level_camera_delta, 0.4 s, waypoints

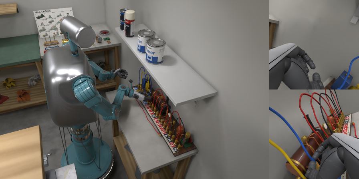R 148 1052 1165, 81 34 48, 51 2 -86, 0, tips 18 36 106, 19 56 108, 6 45 63. L -29 1014 1365, 91 42 -4, -5 0 -100, 5, tips 18 -33 107, 18 -62 108, 6 -43 74. Base. Camera 1131, 2 65 76, 100 -3 0

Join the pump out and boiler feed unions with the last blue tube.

R500504500498500494500t500504498i501496498m500500500 L500500499500500500501t500500500i500500500m500500500 B500500500
